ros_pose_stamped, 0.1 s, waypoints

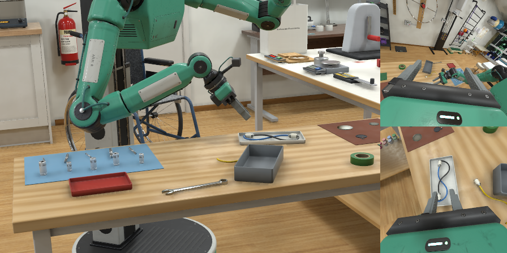R 502 -244 88, 60 26 -76, 39 -92 0, 31. L 571 23 515, -1 -98 -20, -97 -5 24, 110. Camera 1033 -1977 540, -37 89 -26, 93 37 -4
right_pose: {position: {x: 0.5019, y: -0.2440, z: 0.0877}, orientation: {x: -0.919, y: -0.187, z: -0.341, w: 0.072}}
right_gripper: {position: 0.0308}
left_pose: {position: {x: 0.5711, y: 0.0225, z: 0.5148}, orientation: {x: 0.612, y: -0.477, z: 0.385, w: 0.500}}
left_gripper: {position: 0.1100}

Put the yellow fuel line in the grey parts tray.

right_pose: {position: {x: 0.5420, y: -0.3031, z: 0.0843}, orientation: {x: -0.902, y: -0.274, z: -0.319, w: 0.100}}
right_gripper: {position: 0.0338}
left_pose: {position: {x: 0.5715, y: 0.0205, z: 0.5146}, orientation: {x: 0.612, y: -0.477, z: 0.385, w: 0.499}}
